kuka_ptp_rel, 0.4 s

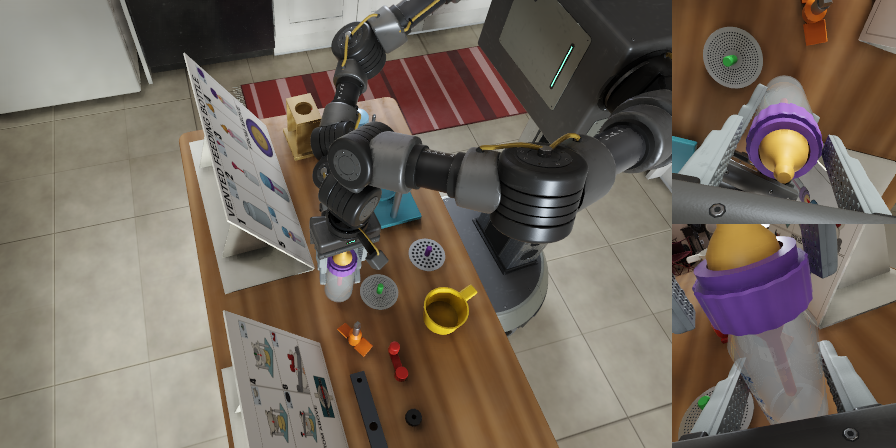R joints 60 0 -85 64 -13 4 -122, 599 222 63, 26 92 -31, 96 -27 0, 56. L joints 107 21 -118 82 -71 18 62, 598 222 137, 0 0 -100, 100 3 0, 68. Torso joints 705. Camera 791 629 983, -21 -49 -85, -94 33 4

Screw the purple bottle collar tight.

R: PTP_REL {A1 -0.05, A2 -0.01, A3 -0.02, A4 -0.05, A5 0.04, A6 0.03, A7 -0.05}
R: GRIP(46.8)
L: PTP_REL {A1 -0.29, A2 -0.08, A3 0.47, A4 -0.45, A5 -0.64, A6 0.19, A7 8.46}
L: GRIP(16.9)
